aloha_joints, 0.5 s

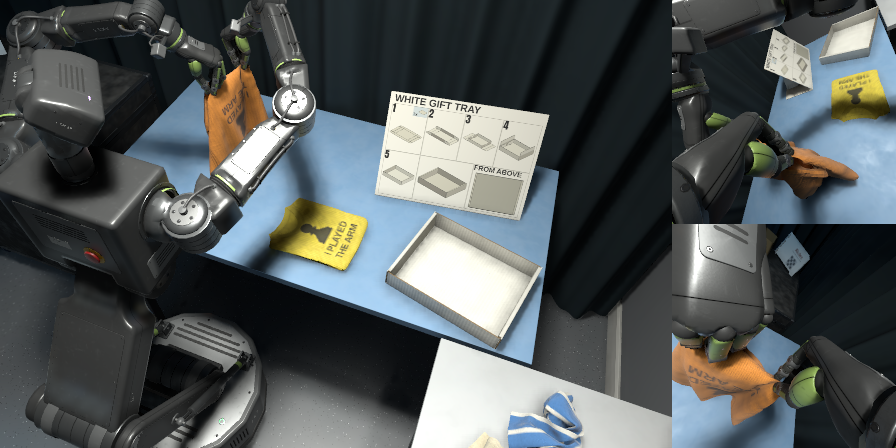R joints 105 20 -78 57 116 -82 -36, 562 -43 1134, 0 0 -100, 19 98 0, 0, tips 15 35 124, 21 49 125, 2 47 125, -13 47 122, -28 49 109. L joints 115 25 -84 99 -79 68 -158, 434 -33 1134, 0 1 -100, -55 84 0, 0, tips 14 -40 125, 21 -50 126, 4 -50 125, -13 -47 122, -27 -49 110. Torso joints 378. Base. Camera -430 -689 1892, 59 22 -78, 36 -93 1
[2.001, 0.439, -1.463, 1.728, -1.373, 1.186, -2.754, 0.00, 0.014, -0.040, 0.125, 0.021, -0.050, 0.126, 0.004, -0.050, 0.125, -0.013, -0.047, 0.122, -0.027, -0.049, 0.110, 1.837, 0.342, -1.363, 1.002, 2.023, -1.438, -0.636, 0.00, 0.015, 0.035, 0.124, 0.021, 0.049, 0.125, 0.002, 0.047, 0.125, -0.013, 0.047, 0.122, -0.028, 0.049, 0.109, 0.378, 0.000, 0.000, 0.000]

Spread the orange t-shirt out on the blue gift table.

[2.000, 0.242, -1.472, 1.579, -1.414, 1.162, -2.714, 0.00, 0.020, -0.077, 0.104, 0.019, -0.028, 0.115, 0.005, -0.041, 0.120, -0.013, -0.048, 0.122, -0.027, -0.050, 0.109, 1.819, 0.454, -1.327, 0.994, 2.019, -1.522, -0.721, 0.00, 0.020, 0.071, 0.106, 0.018, 0.028, 0.115, 0.005, 0.038, 0.120, -0.013, 0.046, 0.122, -0.027, 0.049, 0.109, 0.378, 0.000, 0.000, 0.000]
